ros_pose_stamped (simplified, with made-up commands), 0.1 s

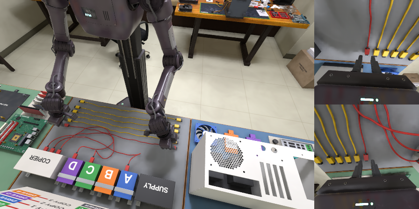R 460 -196 800, 3 -29 -96, 100 9 0, 25. L 408 432 800, -3 39 -92, -100 -8 0, 25. Base. Camera 688 423 1540, -55 -16 -82, -29 96 1
right_pose: {position: {x: 0.4605, y: -0.1958, z: 0.8004}, orientation: {x: 0.667, y: 0.730, z: -0.101, w: 0.110}}
right_gripper: {position: 0.0248}
left_pose: {position: {x: 0.4076, y: 0.4319, z: 0.7996}, orientation: {x: -0.720, y: 0.665, z: 0.148, w: 0.135}}
left_gripper: {position: 0.0248}
base: {forward: 0.0000, left: 0.0000, turn_left: 0.000}

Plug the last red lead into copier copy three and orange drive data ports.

right_pose: {position: {x: 0.4607, y: -0.1964, z: 0.8008}, orientation: {x: 0.667, y: 0.730, z: -0.101, w: 0.110}}
left_pose: {position: {x: 0.4079, y: 0.4314, z: 0.7997}, orientation: {x: -0.719, y: 0.666, z: 0.148, w: 0.135}}
base: {forward: 0.0001, left: 0.0000, turn_left: 0.000}
